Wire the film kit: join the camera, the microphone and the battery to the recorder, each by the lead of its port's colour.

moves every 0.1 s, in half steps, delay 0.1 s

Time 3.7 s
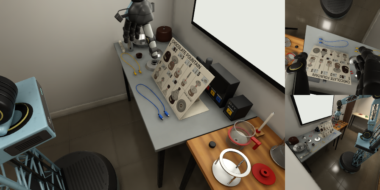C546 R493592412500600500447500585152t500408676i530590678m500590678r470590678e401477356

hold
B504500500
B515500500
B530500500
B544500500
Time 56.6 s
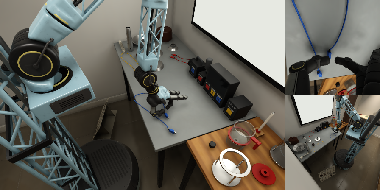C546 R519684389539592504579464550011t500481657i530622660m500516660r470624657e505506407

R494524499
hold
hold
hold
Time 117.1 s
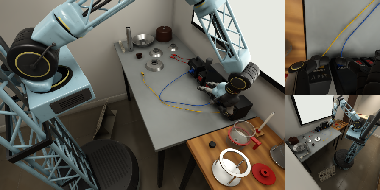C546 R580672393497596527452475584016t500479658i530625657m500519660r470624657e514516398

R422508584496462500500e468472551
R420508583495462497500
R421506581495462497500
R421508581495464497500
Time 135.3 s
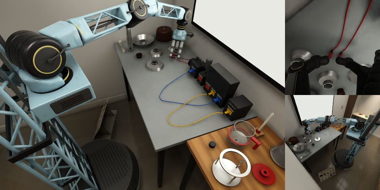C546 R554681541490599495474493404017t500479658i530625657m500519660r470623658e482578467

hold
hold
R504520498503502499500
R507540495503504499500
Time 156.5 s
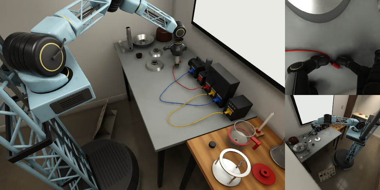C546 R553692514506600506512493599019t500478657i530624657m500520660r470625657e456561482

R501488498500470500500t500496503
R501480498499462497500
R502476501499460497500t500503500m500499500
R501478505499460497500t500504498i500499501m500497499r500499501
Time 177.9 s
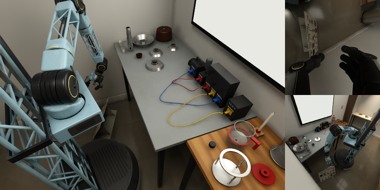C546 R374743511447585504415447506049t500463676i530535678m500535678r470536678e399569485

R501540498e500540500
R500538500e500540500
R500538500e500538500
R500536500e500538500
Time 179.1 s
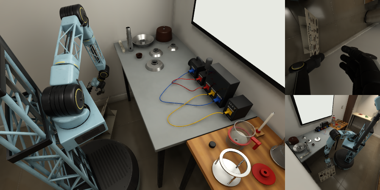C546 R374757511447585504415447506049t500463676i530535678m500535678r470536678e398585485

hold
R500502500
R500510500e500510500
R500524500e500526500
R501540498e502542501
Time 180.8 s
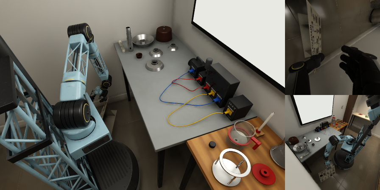C546 R374782511447585504415447506049t500463676i530535678m500535678r470536678e399610485

hold
hold
hold
R511524502t500502500i500497500m500497500r500497500e488526509
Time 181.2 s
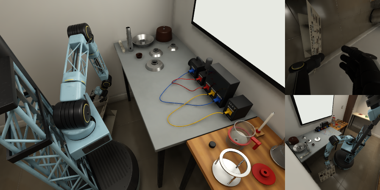C546 R374782511447585504415447506049t500463676i530535678m500535678r470536678e398610485

R521548503t500503500i500498500m500498500r500498500e494550518
R529572505t500514497i500493499m500493499r500493499e505574524
R534580506t500502500i500498500m500498500r500498500e505582524
R536588505t500506498i500496499m500495499r500496499e503592523
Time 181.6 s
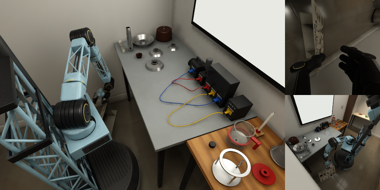C546 R379795511447585504415447506037t500470674i530531678m500531678r470531678e398622489

R534588506t500496501i500501500m500501500r500501500e498594520
R527586506t500497501e503590515
R519582504i500501501e505586512
R512568503e492570507
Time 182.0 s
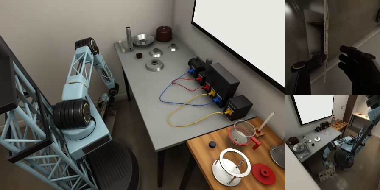C546 R385812512447585504416447506040t500467675i530531678m500531678r470531678e398641492

R508550502e491554504
R502528501e495528501
Re502512501
hold
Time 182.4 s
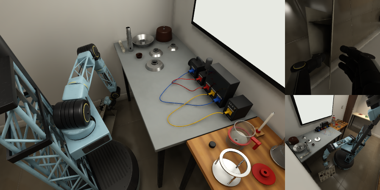C546 R385819513447585504415447506041t500467676i530531678m500531678r470532678e397648493

hold
hold
R490518501t500501501i500498500m500499501r500499501
R480536502t500505501i500494500m500496501r500496501
R471550502t500508500i500491500m500492500r500492500
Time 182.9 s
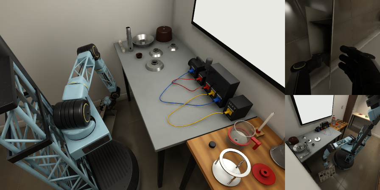C546 R384821513447585504415447506041t500467676i530531678m500531678r470532678e397651493

R473548503t500506500i500495500m500494500r500494500
R476542502t500506500i500495500m500494500r500494500
R483534502t500505500i500496500m500495500r500495500
R491518499t500506498i500496499m500497499r500497499
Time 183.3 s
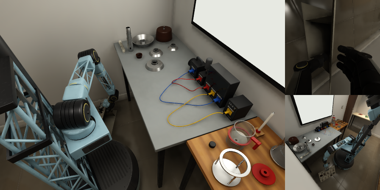C546 R379831513447585504415447506026t500474676i530523678m500524678r470524678e395659492

R498508499t500502500i500499500m500498500r500498500
Ri500499500m500499500r500498500
Rt500500501i500499500m500499500r500499500
Rt500504500i500495500m500495500r500496500
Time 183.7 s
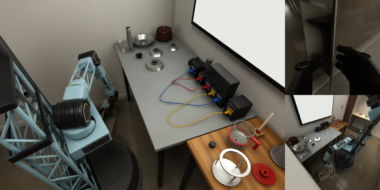C546 R378832513447585504415447506020t500477676i530520678m500521678r470521678e395660492

Rt500505500m500495500r500495500
Rt500506500i500495500m500495500r500495500
Rt500505500i500495500m500495500r500495500
Rt500505500i500495500m500495500r500495500
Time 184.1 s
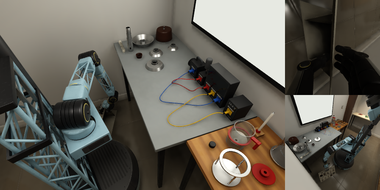C546 R378832513447585504415447506008t500483676i530514678m500515678r470515678e395660492

Rt500505500i500495500m500495500r500495500
Rt500505500i500495500m500495500r500495500
Rt500505500i500495500m500495500r500495500
Rt500501500i500499500m500499500r500499500
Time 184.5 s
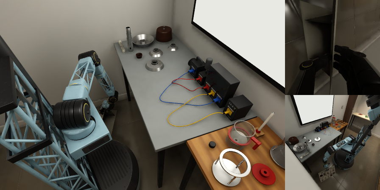C546 R378832513447585504415447506000t500487676i530510678m500510678r470510678e395660492

Rt500509496i500496498m500496498r500496498
Rt500517491i500492496m500492496r500492496
R499498502t500523487i500488494m500488494r500489494
R500484500m500489495
R500470500501500503500t500522488i500488495m500488495r500489495
R498452499t500522489
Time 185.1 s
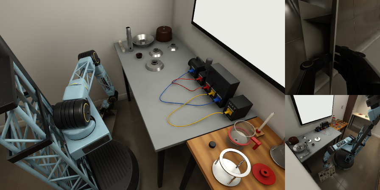C546 R378830513447585504416447506000t500489675i530509678m500509678r470509677e395658493

R495440497501500503500
R489422496501498503500e488428497
R483414493500498504500e487422495
R482412492499500506500e488426493
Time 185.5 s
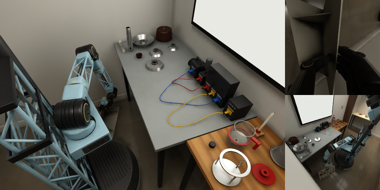C546 R376816513445584505416445505000t500489675i530509678m500509678r470510677e393644492

R481418493e492426491
R483430493500500504500e496438491
R485444494
R493466496
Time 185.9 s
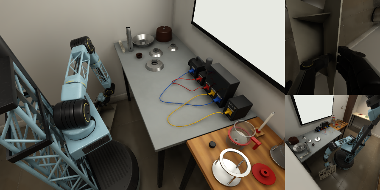C546 R373801511443582505418443506000t500489675i530510678m500509678r470510677e392631490

hold
hold
hold
hold
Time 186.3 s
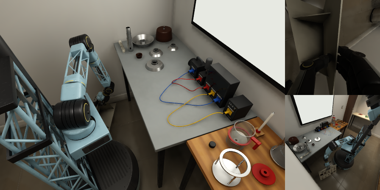C546 R372800511443582505418443506000t500489675i530510678m500509678r470510677e392629490

hold
R502492501e502496501
R500484500
R500474500e502478501
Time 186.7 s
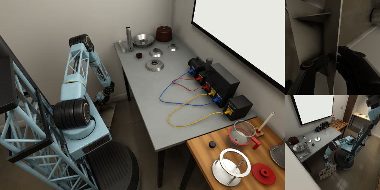C546 R373798511443582505418443506000t500489675i530510678m500509678r470510677e392628490

R501470498e502472501
R502460501e502464501
R500458500e500460500
R500448500e501450498
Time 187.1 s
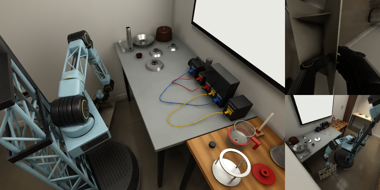C546 R373791511443582505418443506000t500489675i530510678m500509678r470510677e392621490

R500444500e501446498
R500444500t500521490i500487494e501448498
R500450500e500454500
R501452498e502456501
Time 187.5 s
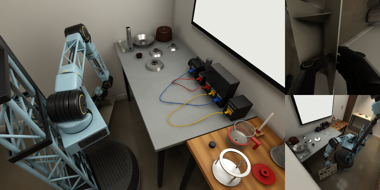C546 R372781511443582505418443506000t500489675i530509678m500509678r470510677e392610489

R501454498e502456501
R501452498e502456501
R500450500e502452501
R500448500e503450499
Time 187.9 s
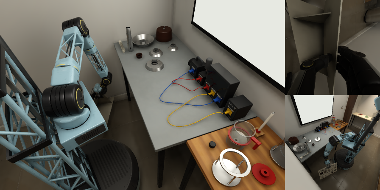C546 R373771511443582505418443506000t500489675i530509678m500510678r470510678e392601490

R500452500e503454499
R501460498e502462501
R501458498e502460501
R500456500e500458500
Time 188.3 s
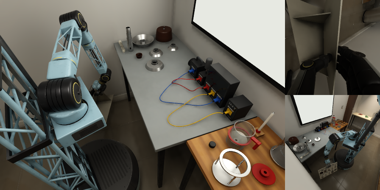C546 R372763511443582505418443506000t500489675i530509678m500510678r470510678e392592490

R500454500e500456500
R500456500e500458500
R503456499e502458501
R501452498e502456501
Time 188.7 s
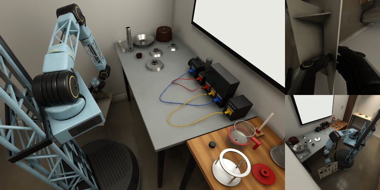C546 R372754511443582505418443506000t500489675i530509678m500510678r470510678e392584490

R500448500e502452501
R500448500e502450501
R500450500e502452501
R500450500e502452501
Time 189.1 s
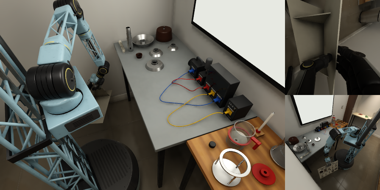C546 R372744511443582505418443506000t500489675i530509678m500510678r470510678e392574490

R500450500e500452500
R501450498e500454500
R501452498e502454501
R500450500e503452499
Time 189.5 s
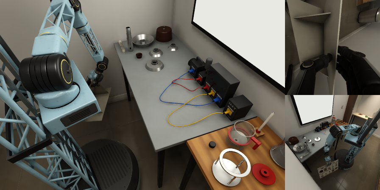C546 R372734511443582505418443506000t500489675i530509678m500510678r470510678e392564490

R502454501e502458501
R500454500t500520490i500486493m500487494e502458501
R501452498e502454501
R500450500e502452501
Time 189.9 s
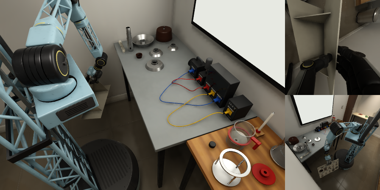C546 R372725511443582505418443506000t500489675i530509678m500509678r470510678e392555490

R503448499e500450500
R500450500e500452500
R500452500e502454501
R500460500e502462501
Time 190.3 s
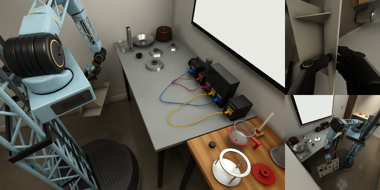C546 R372715511443582505418443506000t500489675i530509678m500509678r470510678e392545490

R501466498e502468501
R501474498e502476501
R500480500e502484501
hold
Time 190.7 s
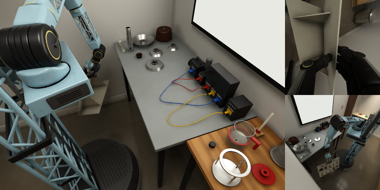C546 R372710511443582505418443506000t500489675i530509678m500509678r470510678e392540490

hold
hold
hold
R501468498
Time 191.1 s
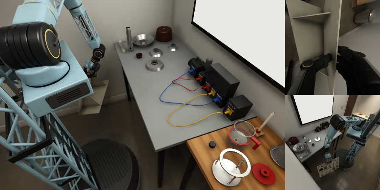C546 R372710511443582505418443506000t500489675i530509678m500509678r470510678e392540490

R501436498
R500404500
R501394498499498502500
R501386498e488400465
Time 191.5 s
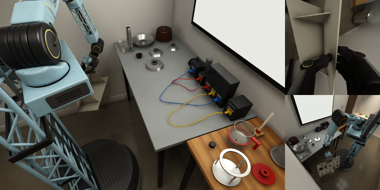C546 R373694511443582505418443506000t500489675i530509678m500509678r470510678e391525486

R501382498
R499380497
R501382498
R501384498
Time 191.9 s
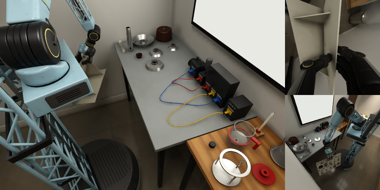C546 R373671511443582505418443506000t500489675i530509678m500509678r470510678e390504477

R500382500499498502500e490408441
R500382500
R500382500
R501384498
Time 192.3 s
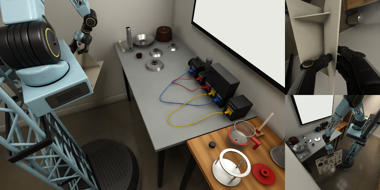C546 R373647511443582504418443505000t500489675i530509678m500509678r470510678e388485464

R501382498
R503382499
R508384498500498500500e499432426
R522388494499496502500e504440429
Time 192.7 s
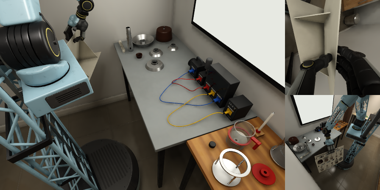C546 R374623511443582504418443505000t500489675i530509678m500509678r470510678e388470449

R538396490499496502500
R564412481499494502500
R586432475499492502500
R602458471499492502500
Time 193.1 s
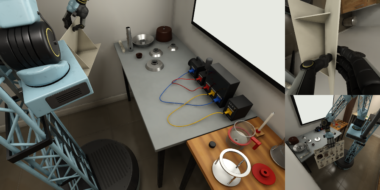C546 R385605507442582502418442502000t500489675i530509677m500509678r470510678e393460437

R609478471499492502500
R612494470499492502500
R612498470499492502500
R613502468499492502500
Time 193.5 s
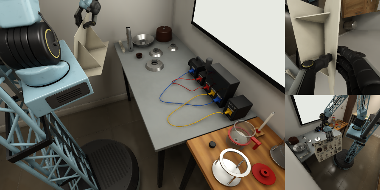C546 R407602501442581499419442498000t500489675i530509677m500509678r470510678e403460438

R606500469499492502500
R568500479499494502500
R527498493
hold
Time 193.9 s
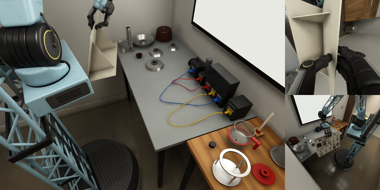C546 R422603497441580497420441495000t500489675i530509677m500509678r470510678e409462440

Rt500519491i500487494m500486494r500487495
hold
R523498492500498500500
R565500480500496500500
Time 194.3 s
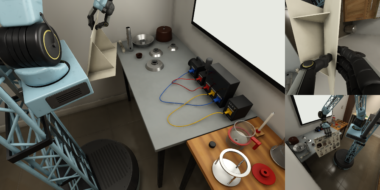C546 R422603497441581496419441495000t500489675i530509677m500509678r470510678e410462441

R600500470501494503500
R616500467501492503500e551522524
R612498465499492502500
R608500465499492502500
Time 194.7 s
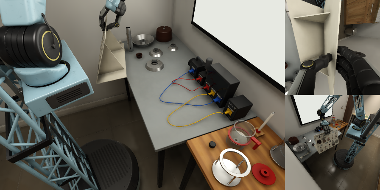C546 R444603490440580493420440491000t500489675i530509677m500509678r470510678e419466445

R608500461499492502500
R610500457499492502500
R608500453500492500500
R605502450500492500500
